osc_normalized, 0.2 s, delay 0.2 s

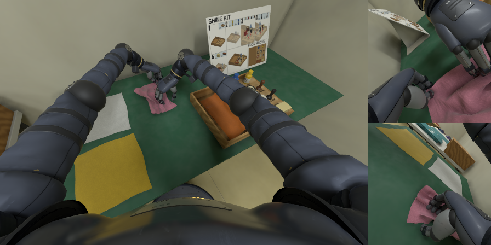R 585 57 16, -1 3 -100, -39 92 3, 38, tips 15 20 124, 21 73 125, 4 73 125, -13 74 122, -28 76 109. L 723 125 15, 0 -1 -100, -37 93 -1, 0, tips 16 -49 120, 23 -58 126, 4 -55 125, -13 -49 122, -27 -52 110. Base. Head -3 57. Camera 119 -4 525, 54 -3 -84, -5 -100 0

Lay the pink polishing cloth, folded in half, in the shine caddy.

[0.000, 0.000, 0.000, 0.000, 0.000, 0.000, 0.51, 0.007, 0.087, -0.020, 0.000, -0.045, -0.006, 0.000, -0.022, -0.007, 0.000, -0.031, 0.006, -0.001, -0.040, 0.000, 0.000, 0.000, 0.000, 0.000, 0.000, 0.000, 1.00, 0.000, 0.000, 0.000, 0.000, 0.000, 0.000, 0.000, 0.000, 0.000, 0.000, 0.000, 0.000, 0.000, 0.000, 0.000, 0.000, 0.000, 0.000, 0.000, 0.000]
